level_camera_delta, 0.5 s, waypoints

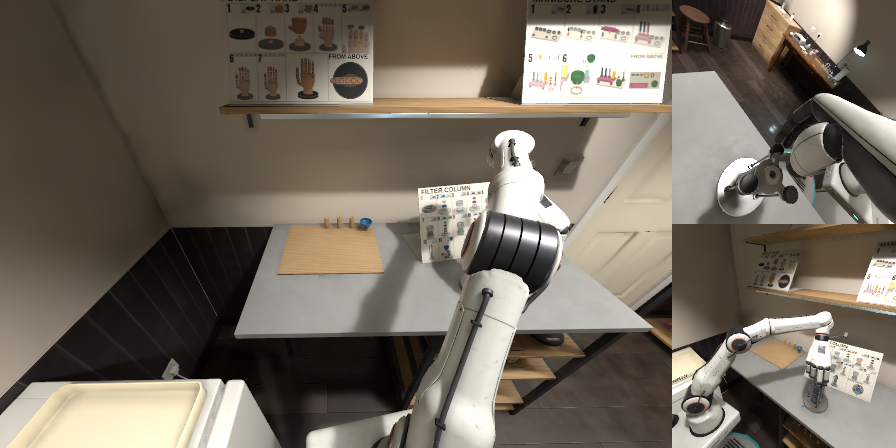R 543 435 484, 2 100 -1, 44 -2 -90, 18, tips 21 48 177, 33 85 178, 9 90 180, -14 57 94, -30 56 85. Base. Camera 1553, 0 57 82, 100 0 0

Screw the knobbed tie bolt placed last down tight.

R501491501500483502498i501500500m500496498r500500500l500500500 B500500500
